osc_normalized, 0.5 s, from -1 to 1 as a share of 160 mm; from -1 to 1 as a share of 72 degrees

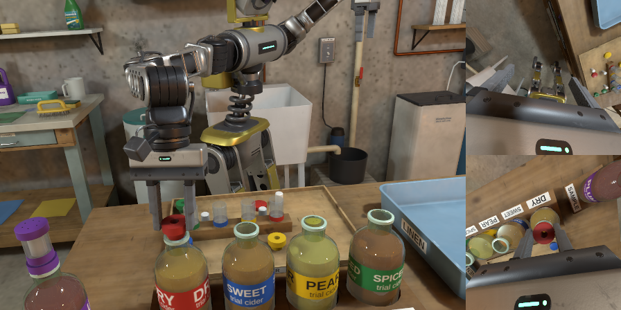R 353 -722 222, 10 -17 -98, -86 -52 1, 40. L 383 128 427, 0 0 -100, 0 -100 0, 110. Base. Camera 717 -1050 529, -55 74 -38, 82 57 -5

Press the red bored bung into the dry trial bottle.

[0.003, 0.000, -0.157, 0.009, 0.005, 0.005, 0.56, 0.000, 0.000, 0.000, 0.000, 0.000, 0.000, -1.00, 0.000, 0.000, 0.000]
